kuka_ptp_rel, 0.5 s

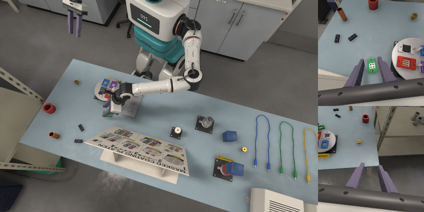R joints 83 89 -55 136 -91 82 39, 412 -318 191, 56 10 -82, 17 -99 0, 44. L joints 93 38 -98 85 -87 49 -1, 628 109 58, 39 -42 -82, -73 -68 0, 44. Torso joints 285. Base. Camera 730 529 910, -34 -22 -92, -62 78 4

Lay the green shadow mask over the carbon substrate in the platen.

R: PTP_REL {A1 0.00, A2 -0.10, A3 0.01, A4 -0.04, A5 -0.03, A6 0.07, A7 0.03}
L: PTP_REL {A1 -1.29, A2 -0.16, A3 -0.32, A4 -0.35, A5 -0.69, A6 -1.22, A7 -0.18}
L: GRIP(49.6)
